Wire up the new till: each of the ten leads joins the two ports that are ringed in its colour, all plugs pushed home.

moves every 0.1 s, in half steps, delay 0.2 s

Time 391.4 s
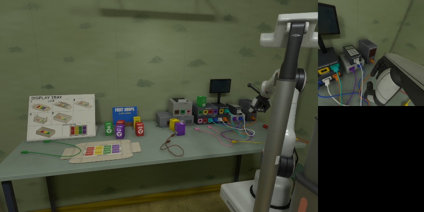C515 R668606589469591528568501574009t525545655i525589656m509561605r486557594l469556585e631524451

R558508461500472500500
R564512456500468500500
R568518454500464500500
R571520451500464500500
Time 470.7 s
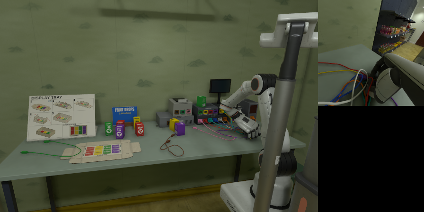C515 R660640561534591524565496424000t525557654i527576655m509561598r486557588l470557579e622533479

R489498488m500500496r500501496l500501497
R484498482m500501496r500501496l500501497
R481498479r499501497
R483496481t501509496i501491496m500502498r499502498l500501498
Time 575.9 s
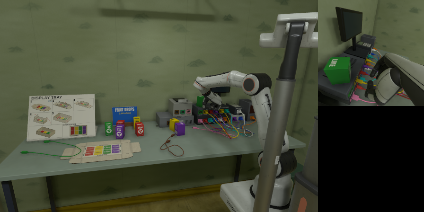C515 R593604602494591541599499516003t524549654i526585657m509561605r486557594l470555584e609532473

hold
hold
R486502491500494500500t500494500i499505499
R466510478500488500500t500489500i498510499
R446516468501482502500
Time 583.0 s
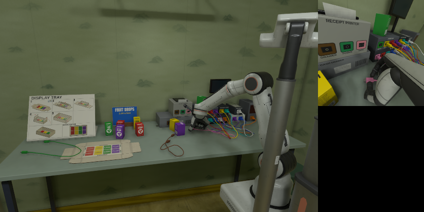C515 R562640590471591530564495577010t525544654i525587657m509563591r486560581l469559573e608530467

Rt499501501m500500503l501500503
Rm500500503r500501505l501500502
Rm500500503r500500503l501500502
Rr500500503l500500503
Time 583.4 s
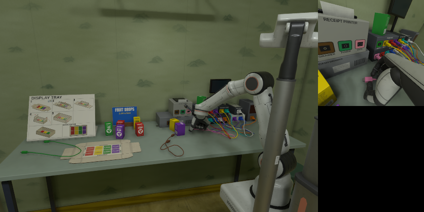C515 R562641590471591530564495577011t525544654i525590656m509562602r486557590l469556581e608530467

Rt499500500l500500503
R498500501t499502499i500498499m500500499r500501500l500500501
R495496504t500504499i501496499m500500496r500500496l501501497
Rt500505498i501494498m500500495
R500498500m500500495r500500496l501501496
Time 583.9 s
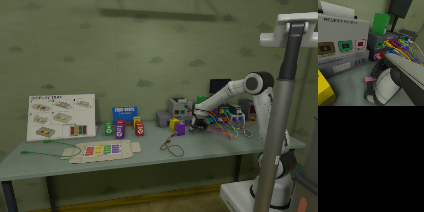C515 R562641590471591530564495577009t525545654i525590656m509561604r486557593l470556584e608530467

R502502499t499497501i499502501m500500503r500500503l500500503
R502504499t499496502m500500503r500500503l500499504
Ri499504502
Rt500497502i500501501m499501503r500500501
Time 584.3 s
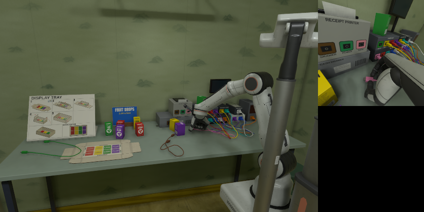C515 R562641590471591530564495577006t525547653i525587656m509561602r486557592l470556582e607530468

hold
Rt499496503m500500502
Rt499501502i500497500
Rt499504501i500494499
R502504499
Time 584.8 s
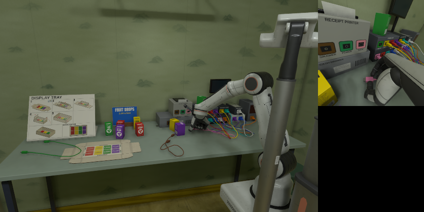C515 R562641590471591530564495577008t525546654i525590657m509562605r486557593l470555585e607530468

R502506499i501494500
Rt500506497i501492496m500500498r500500498l500500498
Rt501516492i503483490m500500496r500500496l501500496
Rt503524487i505477485m500500495r500500496
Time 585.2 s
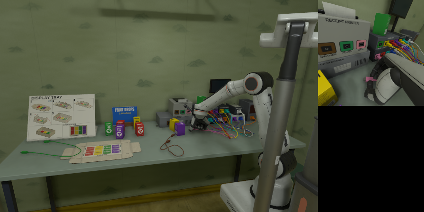C515 R561641590470591530564495577004t525549654i525585657m509561605r486557593l470555585e607530468

Rt502523488i504479487m500500495r500500496l501501496
Rt502524488i505477487m500500495r500500496l501501496
Rm500500496r500500496
Rm500500496r499501496l500501497
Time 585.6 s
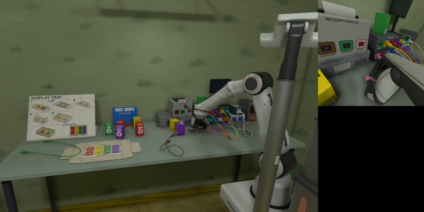C515 R562641590471591530564495577001t526551653i529583656m509562599r486557588l470556580e607530468

Ri505476486m500500496r499501496l500501497
Rm500500496r500501496l500501497
Rm500501496r500501497l500501497
Rt502518491i504482490m500501498
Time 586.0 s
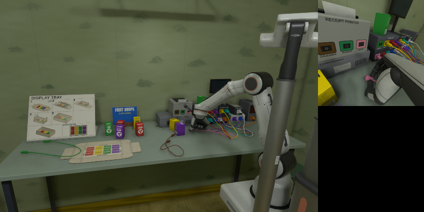C515 R562641590471591530564495577001t526550654i525584656m509562594r486557584l470557576e607530468

R503502498t500506497i501493497m500500501r500500501l500500501
Rt500499500i499500500m500499503
R502500499t500498500i498501500
Rt500498500i500502500m500500501
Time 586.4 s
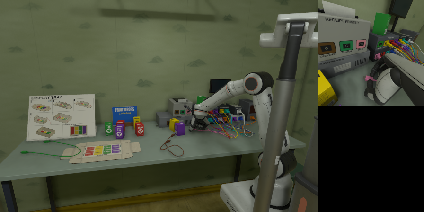C515 R562641590471591530564495577001t526550654i526583656m509562592r486558582l469558574e607530468

R505500496t500497500i500502500
R508500494i500503499
Rt499497501i499502500
hold
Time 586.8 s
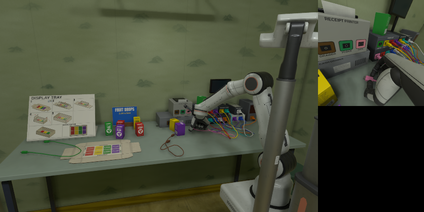C515 R562641590471591530564495577005t527548653i525586656m509562593r486558583l469558575e608530468

hold
Rt498498501
hold
Rt498498501
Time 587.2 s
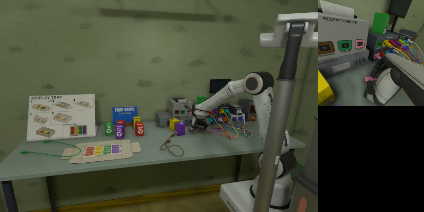C515 R563641590471591530564495577007t527547653i525588656m509562593r486558583l469558575e608530467

hold
Rt497501501i500497500m499500512r499499511l501497510
R500504497t498504501i500495500
R502508496i501495500
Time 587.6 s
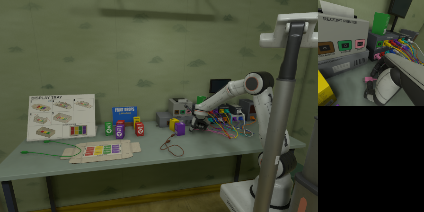C515 R562641590471591530564495577007t526546654i525588656m509562594r486558583l469558575e608530467

R503510498t499499501i500499500m500501503
Rt500507497i502491495m500501499r500501498l500501498
Rt500516492i503482490m500500496r500500496l501500496
R503508500t502524488i505477486m500500495r500500496l501501496
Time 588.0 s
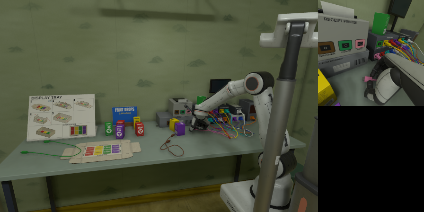C515 R562641589470591530564495577004t526548654i525585657m509561605r485557594l470555585e608530467

Rt501523489m500500495r500500496l501501496
Rt501524489i505478488m500500496r500501496l501501496
R503502500m500500496r500501496
R503486500i505478487m500500496r500501496l500501497
